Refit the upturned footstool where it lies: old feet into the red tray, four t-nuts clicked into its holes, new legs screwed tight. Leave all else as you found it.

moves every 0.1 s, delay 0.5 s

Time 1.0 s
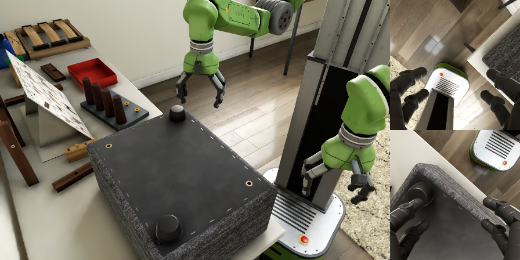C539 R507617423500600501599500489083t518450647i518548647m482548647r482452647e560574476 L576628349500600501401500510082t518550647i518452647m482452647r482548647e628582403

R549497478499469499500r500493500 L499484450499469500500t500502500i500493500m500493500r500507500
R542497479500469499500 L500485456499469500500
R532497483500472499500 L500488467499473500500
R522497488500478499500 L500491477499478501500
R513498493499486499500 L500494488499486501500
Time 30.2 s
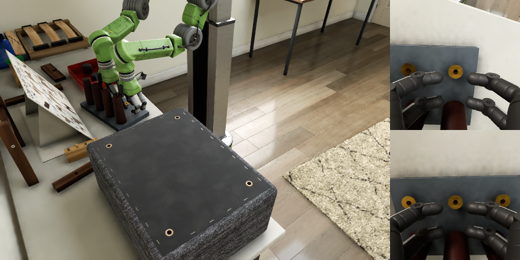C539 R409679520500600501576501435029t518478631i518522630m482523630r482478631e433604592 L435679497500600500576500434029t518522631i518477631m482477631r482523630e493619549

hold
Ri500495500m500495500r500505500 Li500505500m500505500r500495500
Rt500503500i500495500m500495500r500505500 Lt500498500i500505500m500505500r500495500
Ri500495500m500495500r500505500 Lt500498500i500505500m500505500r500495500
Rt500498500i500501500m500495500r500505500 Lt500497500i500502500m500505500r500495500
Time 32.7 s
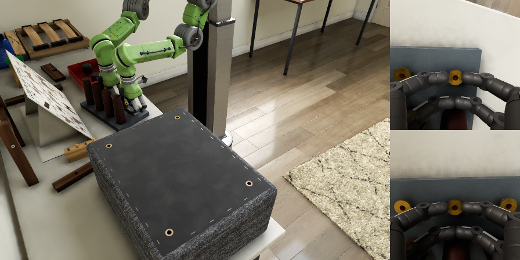C539 R409681521500600500576500435015t518485631i518516630m482507630r482495630e433604592 L435681497500600500575500434015t518515631i518485631m482494630r482506630e493619549

R500465501500501500500 L501461501
R500457501500503500500 L500452501500499500500
R500453502500504500500 L499448499e490490490
R498454503501505500500e497491496 L495449495e485484486
R490456506501506499500e497496495 L487455486501499499500e479475480
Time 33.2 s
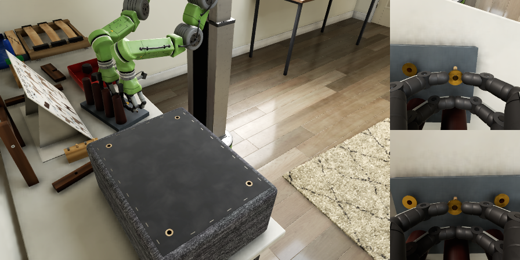C539 R409673520500600500576500435015t518485631i518516630m482507630r482495630e434603594 L435673497500600500575500434015t518515631i518485631m482494630r482506630e493618549

R482460509501506499500e494500496 L479463476e474468475
R473468513500506500500e492501497 L473472469500499500500e471467471
R466474517501506500500e491501499 L470477465500499500500e469470469
R463478520501506499500 L469480464
R462479520501506499500 L469480464499499500500
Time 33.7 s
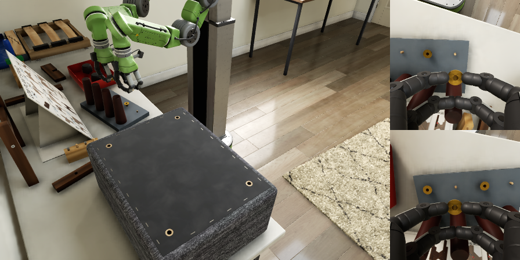C539 R407651522500600500571500429015t518485631i518516630m482507630r482495630e433601594 L433648495499600500576500435015t518515631i518485631m482494630r482506630e487611543

R462480520501506500500 L469481463
R463481520500506501500 L470481464499499501500
R466482518500505501500 L473482468
R472485516501505500500 L477485473499499501500
R480488512501505500500 L483489480499499501500
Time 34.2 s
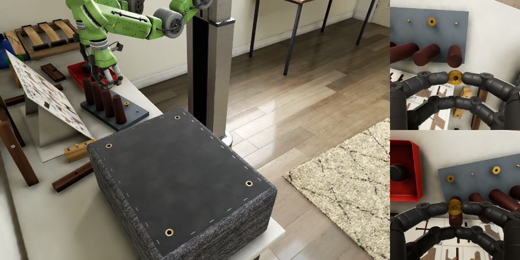C539 R390637530500600500563499422015t518485631i518516630m482507630r482495630e425600594 L418636476501600501577500437015t518515631i518485631m482494630r482506630e471596527

R486492509500504500500 L489492487499499501500
R493495505 L495496494
hold
hold
hold
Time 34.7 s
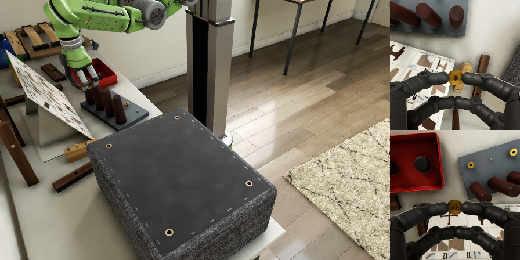C539 R374629537500600500555500416015t518485631i518516630m482507630r482495630e417594596 L404629460501600501578500438015t518515631i518485631m482494630r482506630e458582513

R501499502
hold
B501505500
B504515500
B507527500
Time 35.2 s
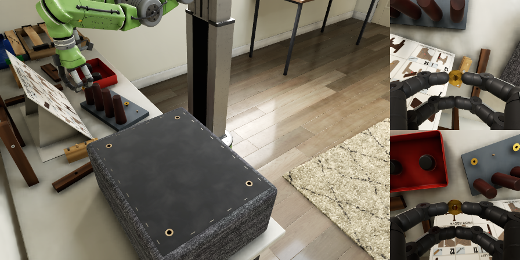C539 R372628538500600500554500416015t518485631i518516630m482507630r482495630e416593596 L403628458500600500579500438015t518515631i518485631m482494630r482506630e457581512

Lt500496497i500505498 B510537499
B512545499
B514552500
B515557500
B516559499
B516559499
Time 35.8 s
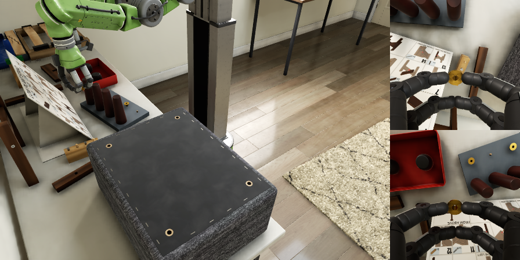C539 R374628533500600499553499415015t518485631i518516630m482507630r482495630e419593587 L405627453500600499579499438015t518515631i518485631m482494630r482506630e460581502

B515557500
B514553500
B513547500
B511539499
B508530500
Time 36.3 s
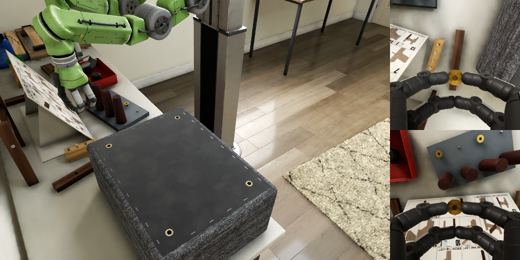C539 R384628504500600500553500415015t518485631i518516630m482507630r482495630e429593559 L415628424500600500578500438015t518515630i518484631m482494630r482506630e470581474

L499497505 B505520500
B503509500
B503507504
B506515513
B511529523
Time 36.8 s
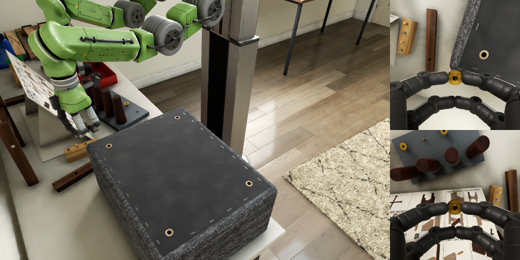C539 R393628479500600500553500415015t518485631i518516630m482507630r482495630e437593537 L424628399500600500578500438015t518515630i518484631m482494630r482506630e478581452

B516541531
B519550538
B521555542
B521557544
B520554542
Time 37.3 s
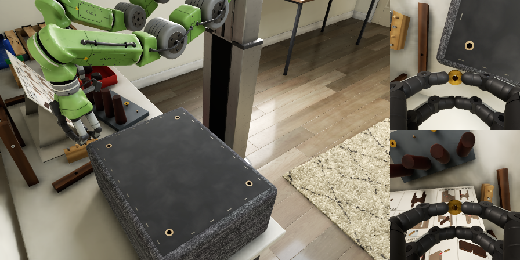C539 R396628472500600499555499417015t518485631i518516630m482507630r482495630e440593525 L428627392500600499580499440015t518515630i518484631m482494630r482506630e484581442

B518548538
B515539531
B511529523
B506517513
hold
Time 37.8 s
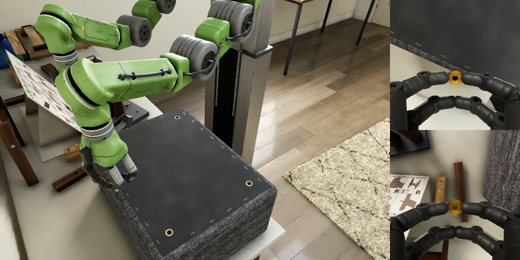C539 R417628424500600501567500425015t518485631i518516630m482507630r482495630e453593486 L461629350500600501588500452015t518515630i518484631m482494630r482506630e508581410

hold
hold
hold
hold
hold
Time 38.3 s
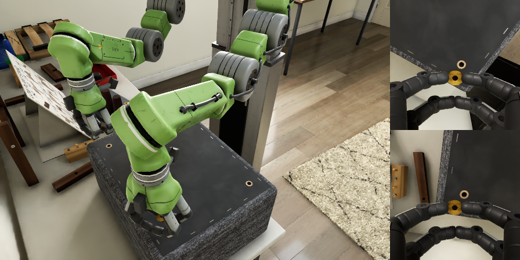C539 R433628400500600501573501431015t518485631i518516630m482507630r482495630e461593468 L483628330500600501591501460015t518515630i518484631m482494630r482506630e522581396

hold
hold
hold
hold
R505507498 L504507500
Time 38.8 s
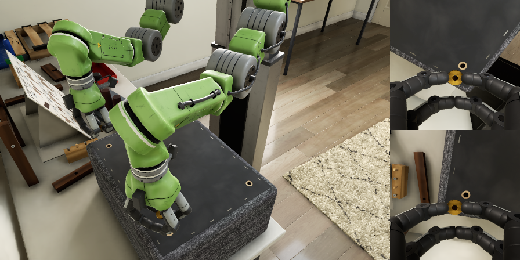C539 R432628402500600500573500431015t518485631i518516630m482507630r482495630e461593468 L482628332500600500591500459015t518515630i518484631m482494630r482506630e521581396

R509515493 L509516498
R508517493 L509519497
R505515496 L505516499
R502511500 L502510501
R501506503 L501505503
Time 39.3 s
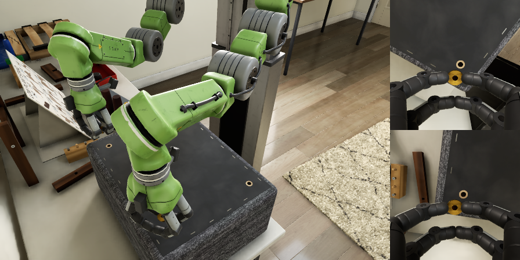C539 R433628401500600500573500431015t518485631i518516630m482507630r482495630e461594468 L482628331500600500591500459015t518515630i518484631m482494630r482506630e522581396

R500501503t500504497i500496498 L500501503
hold
hold
hold
hold
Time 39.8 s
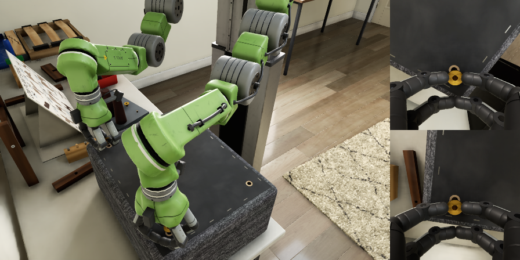C539 R436636398500600500573500431015t518485631i518516630m482507630r482495630e462598467 L485636330500600500591500459015t518515630i518484631m482494630r482506630e523584397

R500499502
L501498502
hold
hold
hold
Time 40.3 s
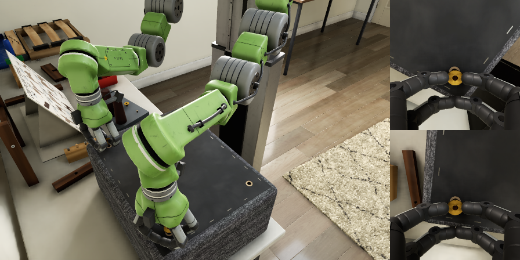C539 R436637399500600500573500431015t518485630i518516631m482507630r482495630e462598467 L485637330500600500591500459015t518515630i518484631m482494630r482506630e523584397

R500501502 L500501502
R501502502 L499502503
R501503502 L499503503
R500503502 L500502502
R500503502 L501502502
R500502502 L501502502
hold
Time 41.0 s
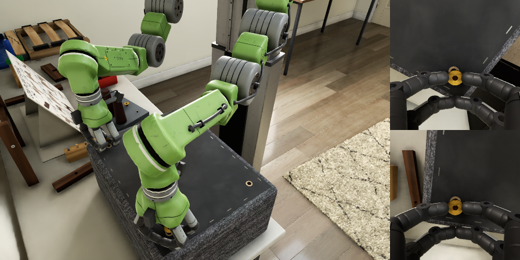C539 R436637399500600500573500431015t518485630i518516631m482507630r482495630e462598468 L485637330500600500591500459015t518515630i518484631m482494630r482506630e523585397

Rt500502499
Lt500497499i500506497
hold
R500500502 L501500501
R500503502 L500503501
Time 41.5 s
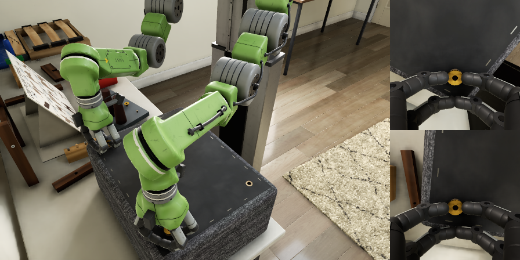C539 R436639399500600500573500431015t518485630i518517631m482507630r482495630e462599468 L485639330500600500591500459015t518515630i518484631m482494630r482506630e523585397

R500506502m500497498r500503498 L500505502i500505498m500504498r500496498
R500505501t500501500i500498500m500499500r500501500 L501504502t500499499i500502499m500502499r500498499
Rt500499500i500501500m500501500r500499500 Lt500501500i500499500m500499500r500501500
Rt500498500i500502500m500501500r500499500 Lt500502500m500499500r500501500
Ri500503500m500502500r500498500 L500499502t500503500i500498500m500498500r500502500
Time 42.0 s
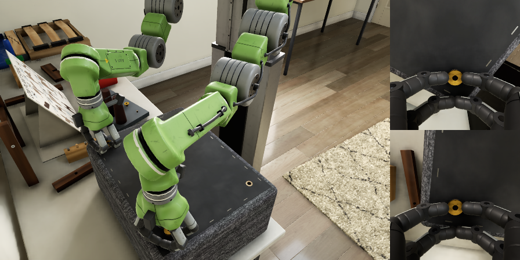C539 R436639399500600500573500431015t518485630i518516630m482507630r482495630e462599468 L485639330500600500591500460015t518515631i518484631m482494630r482506630e523585397

Rt500497500i500503500m500502500r500498500 Lt500503500i500497500m500498500r500502500
Rt500495500i500506500m500508500r500491500 Lt500505500i500494500m500493500r500507500
Rt500495500i500506500m500512500r500487500 Lt500505500i500493500m500487500r500513500
Rt500497500i500503500 Lt500502500i500496500
Rr500493500 Li500500499
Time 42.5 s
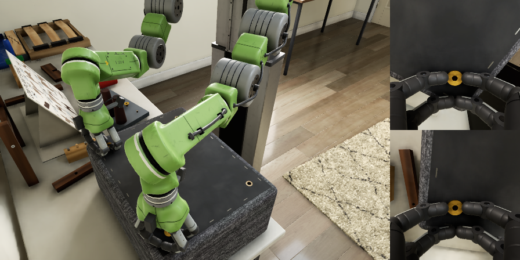C539 R436641399500600500573500431018t518484630i518517630m482508630r482493630e463599468 L485641330500600500591500459017t518516631i518484631m482493631r482508631e524586397

Li500502500
Ri500498500
R500498502
R500495502497500503500 L501495502496500502500
R501492502495500505500 L501492502493500503500
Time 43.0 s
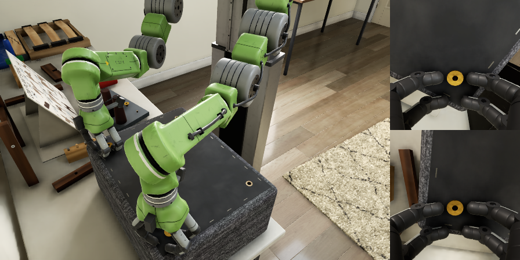C539 R436641399500600500573500431029t518478630i518523630m482519630r482481630e463599468 L485641330500600500591500459029t518522631i518477631m482481631r482520631e523586397

R501494503496500504500 L501493503
hold
hold
Rt500503500i500498500m500498500r500503500 Lt500497500i500503500m500503500r500497500
Rt500505500i500495500m500495500r500505500 Lt500494500i500505500m500505500r500495500
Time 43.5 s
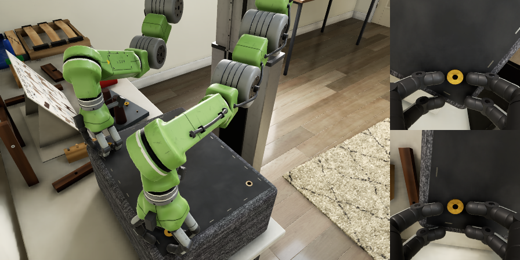C539 R436640399497600497573500431028t518478630i518522630m482521630r482479630e464601470 L485640330498600495591500459027t518521631i518479631m482479631r482521631e525589400

Li500505500m500505500r500495500
R501498502t500503500i500495500m500495500r500505500 Li500505500m500505500r500495500
Rt500503500i500495500m500495500r500505500 Lt500498500i500505500m500505500r500495500
Ri500495500m500495500r500505500 Lt500498500i500505500m500505500r500495500
Rt500503500i500495500m500495500r500505500 Lt500497500i500505500m500505500r500495500
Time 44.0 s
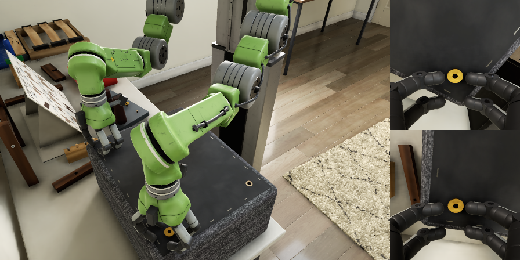C539 R435639399495600495573500431023t518481630i518520630m482519630r482481630e464602471 L485639330497600494591500459021t518518631i518481631m482481631r482519631e525589400

Rt500503500i500495500m500495500r500505500 Lt500496500i500505500m500505500r500495500
Rt500504500i500495500m500495500r500505500 Lt500496500i500505500m500505500r500495500
Rt500504500i500495500m500495500r500505500 Lt500496500i500505500m500505500r500495500
Rt500504500i500495500m500495500r500505500 Lt500496500i500505500m500504500r500495500
Rt500504500 Lt500496500
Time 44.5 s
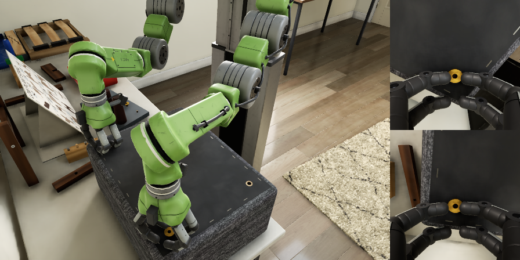C539 R436639399495600495573500431011t518486630i518512630m482512630r482488630e464601471 L485639331497600494591500459009t518514631i518488631m482489631r482512631e525589400

Rt500504500 Lt500495500r500497499
R500502501t500504500 L500502501t500498498i500504497m500505497r500495497
R500506501t500501499i500497498m500496497r500504497 L500505501t500498498i500505497m500506497r500494497
R500508502t500501498i500495497m500494497r500506497 L500507502
R500509502t500502498i500494497m500493496r500507496 L501509502t500497498i500506497m500507496r500494496
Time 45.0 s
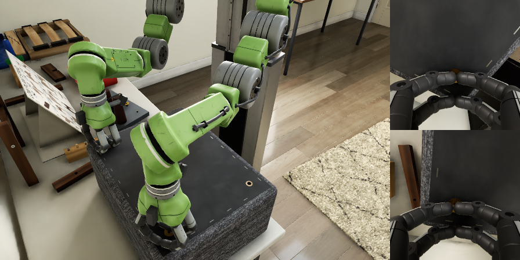C539 R436639399495600495573500431000t518491630i518506631m482507631r482494632e464601471 L485639331497600494591500459000t518508631i518494631m482493632r482506632e525589400

R500512502t500504498i500492496m500490495r500510495 L501512502t500495497i500509495m500510494r500491494
R500514502t500505498i500491496m500490494r500510494 L501514501m500511494r500490494
R499514502i500491497 Lt500495498i500509496
Rr500510494 L501513502m500510494
hold
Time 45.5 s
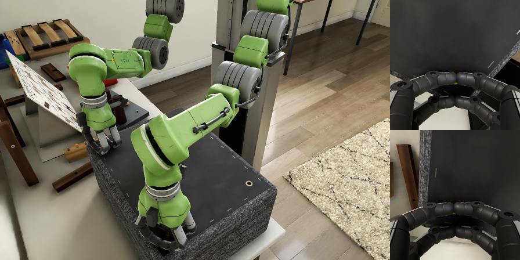C539 R436640399495600495573500431000t518493629i518505629m482506631r482494631e464602471 L485640331497600494591500459000t518507630i518495630m482494631r482506632e525589400

L501513502500500500500
hold
hold
R499506502 L501507502
R499500502 L501500502
R499494502i500492498 L501494502
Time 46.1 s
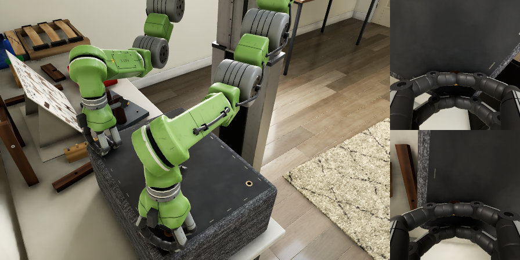C539 R436641399496600495573500431000t518493627i518504627m482506631r482494631e464601470 L485641330497600494591500459000t518507628i518496628m482495631r482506631e525589400

R500488503t500504499 L501488502i500508497
R501484504t500500499i500499498m500497496r500503496 L499480506t500500499i500502498m500503496r500496496
R500483507t500491501i500510501m500508499r500492499 L496477513t500509500i500490500m500491499r500508499
R494484514t500485501i500518501m500516500r500483500 L489482529t500515501i500482501m500483500r500517500
R488487522t500487501i500517501m500516501r500484501 L482489542t500514501i500483501
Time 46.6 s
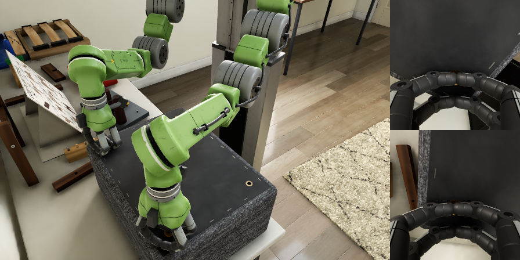C539 R436641398496600496573500431000t518493629i518504629m482506631r482494631e464602470 L485641330497600494591500460000t518507629i518496629m482495631r482506631e525590400

R484492527500499500500 L476495551
R483497530500498500500 L474498554501500499500
R483501531501497499500t500499500 L474500555
R484501530501496499500 L475500554502501499500
R484501530501496500500 L476500554
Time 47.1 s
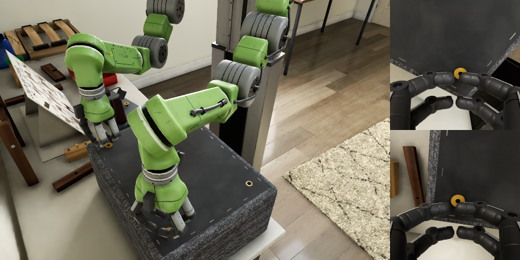C539 R434633402495600495573500431018t518481631i518516630m482516630r482484630e463601473 L482632338497600493591501460018t518518631i518484630m482484631r482516631e524591406

R484501530501496500500 L476500554
R484501530502496500500 L475501554501501500500
R484501529502496499500 L475500553502501500500
R484502529501496499500 L476500553502501499500
R484502529501496500500 L476500553
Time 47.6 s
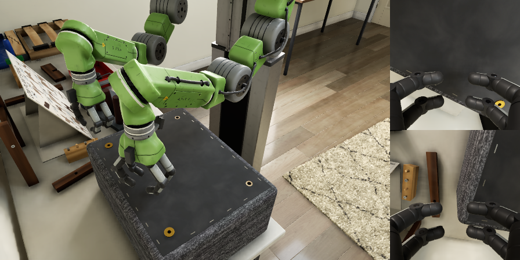C539 R425632417496600495576500435030t518477631i518523630m482523631r482477631e462602483 L469631365498600494591500459030t518524631i518477631m482477631r482523631e521596421

R484501530501496500500 L476500553501501500500
R484500530501497500500 L476500552502501500500
R484501529501497500500 L477500552
R484501529501496500500 L477500553502501500500
R484501529501496500500 L477500553
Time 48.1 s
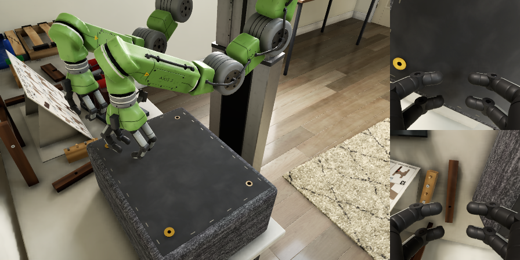C539 R417633432498600496581500441030t518477631i518523630m482523631r482477631e461602492 L456632393499600496591499458030t518524631i518477631m482477631r482523631e518598433

R484501529502496500500 L476502552501501500500
R485501529502496499500 L477508550501501500500
R485501528501496499500 L479516547
R486501525501496500500 L483521541502501500500
R489501522501496500500 L486523533
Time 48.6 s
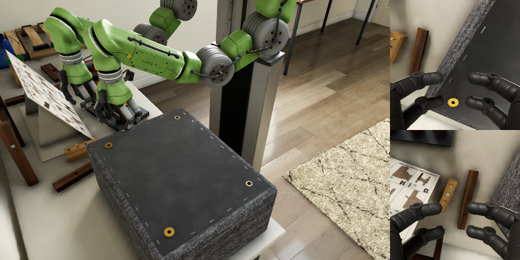C539 R408634447498600497584500446030t518477631i518523630m482523631r482477631e460601499 L443632420499600498590500457031t518524631i518477631m482477631r482523631e511598443

R493500516501497500500 L490519523
R495499511501498500500 L494513515
L499506507
L501502502
R502499500
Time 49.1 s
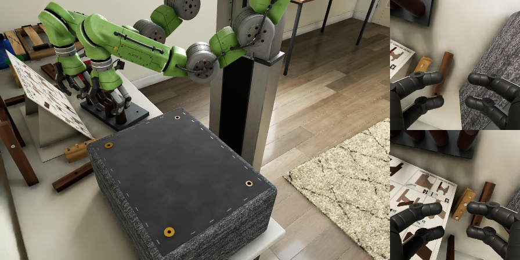C539 R399635462500600499588500453030t518477631i518523630m482523631r482477631e459600504 L431639445501600499589499455030t518524631i518477631m482477631r482523631e504601451

hold
hold
hold
R502499499 L502499499
R503499499 L502499498
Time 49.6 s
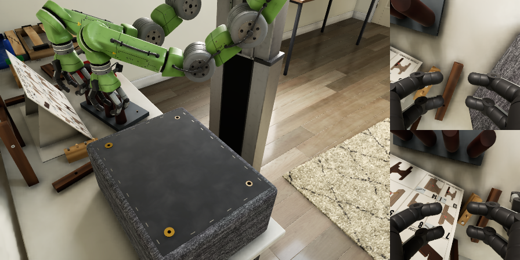C539 R397635466500600500589500455030t518477631i518523630m482523631r482477631e458599505 L429645450500600500589500455030t518524631i518477631m482477631r482523631e504601453

hold
hold
hold
B499500499
B494494491
B483484475
